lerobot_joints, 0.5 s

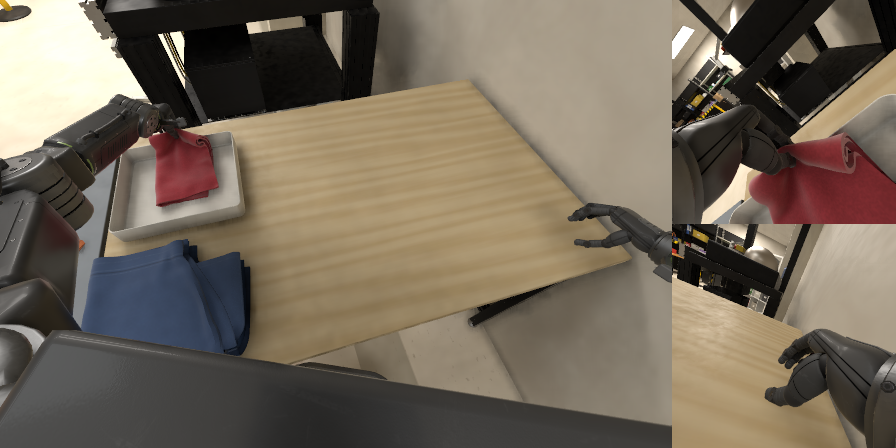R joints -8 57 11 83 112 -49 -44, 485 -446 102, 26 44 -86, 91 20 37, 37, tips 13 15 105, 17 64 106, 4 64 106, -11 64 102, -23 66 92. L joints 65 49 -78 41 58 -26 34, 678 533 80, 21 9 -97, -89 -39 -23, 3, tips 10 -27 105, 19 -42 106, 3 -44 108, -11 -40 103, -23 -39 92. Torso joints 747. Base. Head 8 58. Camera 122 9 602, 52 7 -85, 14 -99 0
{"right_j1.pos": -8.3, "right_j2.pos": 56.9, "right_j3.pos": 11.5, "right_j4.pos": 83.5, "right_j5.pos": 111.8, "right_j6.pos": -48.8, "right_j7.pos": -43.5, "right_grip.pos": 46, "right_thumb_x.pos": 13.1, "right_thumb_y.pos": 14.7, "right_thumb_z.pos": 105.0, "right_index_x.pos": 17.2, "right_index_y.pos": 63.9, "right_index_z.pos": 105.8, "right_middle_x.pos": 3.9, "right_middle_y.pos": 64.4, "right_middle_z.pos": 105.5, "right_ring_x.pos": -10.7, "right_ring_y.pos": 64.4, "right_ring_z.pos": 102.2, "right_little_x.pos": -23.1, "right_little_y.pos": 66.0, "right_little_z.pos": 91.7, "left_j1.pos": 65.2, "left_j2.pos": 48.5, "left_j3.pos": -78.1, "left_j4.pos": 40.8, "left_j5.pos": 58.0, "left_j6.pos": -26.0, "left_j7.pos": 33.7, "left_grip.pos": 4, "left_thumb_x.pos": 9.6, "left_thumb_y.pos": -27.5, "left_thumb_z.pos": 104.9, "left_index_x.pos": 18.7, "left_index_y.pos": -42.0, "left_index_z.pos": 105.5, "left_middle_x.pos": 3.0, "left_middle_y.pos": -44.1, "left_middle_z.pos": 108.0, "left_ring_x.pos": -11.3, "left_ring_y.pos": -39.9, "left_ring_z.pos": 102.9, "left_little_x.pos": -22.7, "left_little_y.pos": -39.3, "left_little_z.pos": 91.8, "t1.pos": 746.6, "forward.pos": 0.0, "left.pos": 0.0, "turn_left.pos": 0.0, "pan.pos": 8.1, "tilt.pos": 58.0}

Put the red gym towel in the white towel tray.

{"right_j1.pos": -8.2, "right_j2.pos": 56.9, "right_j3.pos": 11.4, "right_j4.pos": 83.4, "right_j5.pos": 111.8, "right_j6.pos": -48.8, "right_j7.pos": -43.5, "right_grip.pos": 46, "right_thumb_x.pos": 12.9, "right_thumb_y.pos": 14.7, "right_thumb_z.pos": 105.0, "right_index_x.pos": 17.2, "right_index_y.pos": 63.9, "right_index_z.pos": 105.8, "right_middle_x.pos": 3.9, "right_middle_y.pos": 64.3, "right_middle_z.pos": 105.6, "right_ring_x.pos": -10.6, "right_ring_y.pos": 64.4, "right_ring_z.pos": 102.2, "right_little_x.pos": -22.8, "right_little_y.pos": 65.9, "right_little_z.pos": 91.5, "left_j1.pos": 65.9, "left_j2.pos": 45.4, "left_j3.pos": -77.3, "left_j4.pos": 34.5, "left_j5.pos": 63.0, "left_j6.pos": -24.6, "left_j7.pos": 27.0, "left_grip.pos": 0, "left_thumb_x.pos": 17.1, "left_thumb_y.pos": -66.4, "left_thumb_z.pos": 83.0, "left_index_x.pos": 14.3, "left_index_y.pos": -19.6, "left_index_z.pos": 92.6, "left_middle_x.pos": 5.1, "left_middle_y.pos": -28.0, "left_middle_z.pos": 99.2, "left_ring_x.pos": -10.4, "left_ring_y.pos": -38.8, "left_ring_z.pos": 102.5, "left_little_x.pos": -22.7, "left_little_y.pos": -39.3, "left_little_z.pos": 91.8, "t1.pos": 746.6, "forward.pos": 0.1, "left.pos": 0.0, "turn_left.pos": 0.0, "pan.pos": 8.2, "tilt.pos": 58.0}
